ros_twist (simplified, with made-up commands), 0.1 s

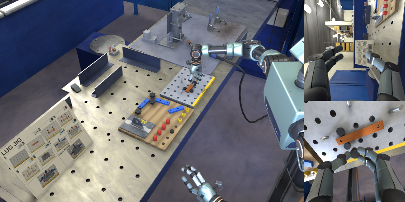R 382 -627 83, -3 0 -100, -74 -68 2, 14, tips 0 -17 145, 12 15 146, -12 14 146. L 500 199 256, 65 -76 2, 5 2 -100, 55, tips 0 37 145, 12 -35 146, -12 -35 146. Base. Camera 589 884 1283, 4 -74 -67, -100 -3 -3

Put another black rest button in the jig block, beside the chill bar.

right_twist: {linear: {x: -0.088, y: -0.217, z: -0.063}, angular: {x: 0.07, y: -0.06, z: -0.15}}
right_gripper: {position: 0.000}
right_thumb: {thumb_x: 0.000, thumb_y: 0.000, thumb_z: 0.000}
right_index: {index_x: 0.000, index_y: 0.000, index_z: 0.000}
right_middle: {middle_x: 0.000, middle_y: 0.000, middle_z: 0.000}
left_twist: {linear: {x: 0.000, y: 0.000, z: 0.000}, angular: {x: 0.00, y: 0.00, z: 0.00}}
left_gripper: {position: 0.056}
left_thumb: {thumb_x: 0.000, thumb_y: 0.000, thumb_z: 0.000}
left_index: {index_x: 0.000, index_y: 0.000, index_z: 0.000}
left_middle: {middle_x: 0.000, middle_y: 0.000, middle_z: 0.000}
cmd_vel: {linear: {x: 0.000, y: 0.000}, angular: {z: 0.00}}
